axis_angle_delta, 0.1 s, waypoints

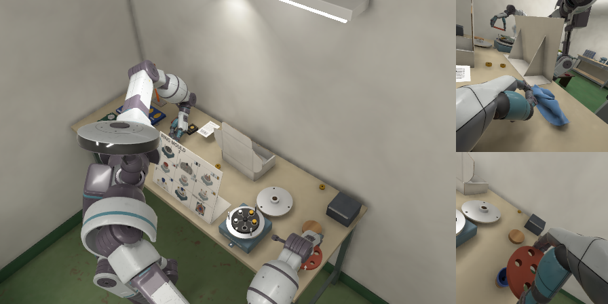R 697 -126 960, 0 1 -100, 71 71 0, 119, tips 21 -11 152, 30 129 154, 6 128 155. L 107 732 835, -68 -32 -66, -43 90 0, 0, tips 44 -96 117, 40 -136 150, 7 -50 80. Base. Camera 388 -939 2440, 2 69 -72, 100 -7 -4

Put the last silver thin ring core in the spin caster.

right position: 0.0 -0.1 0.0; rotation: 0.05 -0.26 0.97 0.5; gripper: 10.4; thumb: -0.1 0.8 0.1; index: -0.1 -1.1 0.3; middle: 0.0 -0.4 0.0
left position: -0.8 -0.8 0.0; rotation: 0.83 -0.49 0.26 0.5; thumb: 0.0 0.0 0.0; index: 0.0 0.0 0.0; middle: 0.0 0.1 0.1
base: 0.0 0.0 0.0
